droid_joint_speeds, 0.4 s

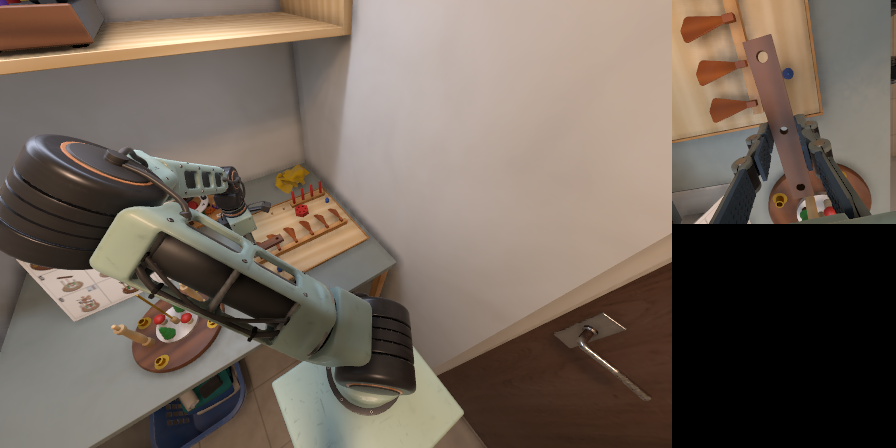R joints -51 49 -54 105 50 53 59, 507 94 176, 1 0 -100, -100 -6 -1, 29. Torso joints 435. Base. Camera -14 93 789, 57 -36 -74, -53 -85 0

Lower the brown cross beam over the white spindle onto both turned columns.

[-0.40, -0.08, -0.13, -0.28, -0.20, 0.31, 0.45, 0.83, -0.003, 0.000, 0.000, 0.000]
